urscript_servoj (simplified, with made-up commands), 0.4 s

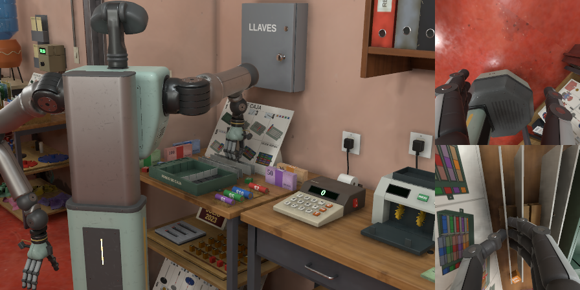R joints 97 27 -124 58 -68 25 -18, 648 -305 851, -6 5 -100, -77 64 7, 0, tips 0 -9 145, 23 8 147, 0 8 147, -23 7 147. L joints 33 63 -121 99 -5 -32 -88, 134 371 508, 0 0 -100, 97 -25 0, 126, tips 0 76 145, 23 -74 147, 0 -74 147, -23 -74 147. Torso joints 711. Base. Camera -1549 -560 1518, 95 14 -26, 15 -99 0
right: servoj([1.6974, 0.4780, -2.1640, 1.0046, -1.1881, 0.4436, -0.3177])
right: rq_move(255)
right: set_thumb([0.000, -0.009, 0.145])
right: set_index([0.023, 0.008, 0.147])
right: set_middle([0.000, 0.008, 0.147])
right: set_ring([-0.023, 0.007, 0.147])
left: servoj([0.5689, 1.0911, -2.1195, 1.7263, -0.0802, -0.5587, -1.5404])
left: rq_move(0)
left: set_thumb([0.000, 0.076, 0.145])
left: set_index([0.023, -0.074, 0.147])
left: set_middle([0.000, -0.074, 0.147])
left: set_ring([-0.023, -0.074, 0.147])
set_torso([0.711])
set_base([0.000, 0.000, 0.0000])

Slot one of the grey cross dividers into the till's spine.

right: servoj([1.7468, 0.5065, -2.1526, 1.0697, -1.2180, 0.4335, -0.3264])
right: set_thumb([0.000, 0.017, 0.129])
right: set_index([0.023, -0.007, 0.140])
right: set_middle([0.000, -0.007, 0.140])
right: set_ring([-0.023, -0.007, 0.140])
left: servoj([0.5684, 1.0911, -2.1198, 1.7257, -0.0786, -0.5582, -1.5411])
set_base([0.000, 0.000, 0.0001])
